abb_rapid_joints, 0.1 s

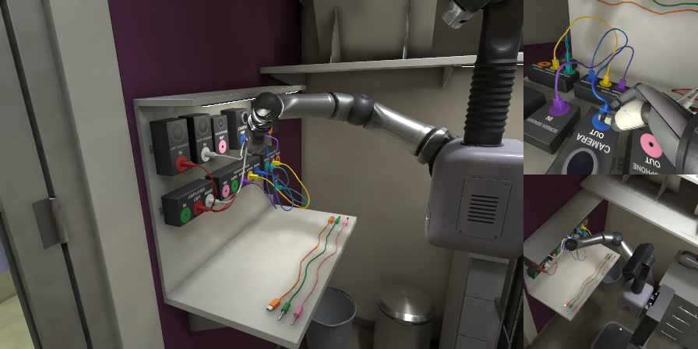R joints 115 19 79 77 66 96 91, 621 -116 349, 76 -64 -11, -8 7 -99, 0, tips 16 32 104, 13 48 106, 6 38 53, -9 36 47. Torso joints 802. Base. Camera 168 723 534, 42 -86 -30, -90 -43 -4
MoveAbsJ [114.8,19.5,79.4,76.5,66.3,96.5,91.2], vmax, fine, tool0;
g_MoveTo 0.0;
Set_thumb [15.6,32.4,104.1];
Set_index [13.5,48.2,105.8];
Set_middle [5.6,38.1,52.8];
Set_ring [-8.7,35.9,46.8];
Set_torso [801.5];
Set_base [0.0,0.0,0.0];

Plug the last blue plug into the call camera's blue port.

MoveAbsJ [114.7,19.2,78.4,75.5,65.7,95.8,88.1], vmax, fine, tool0;
Set_thumb [16.5,59.3,91.1];
Set_index [19.2,20.3,90.8];
Set_middle [5.6,38.3,52.8];
Set_ring [-8.8,35.9,46.6];
Set_base [0.0,0.1,0.0];
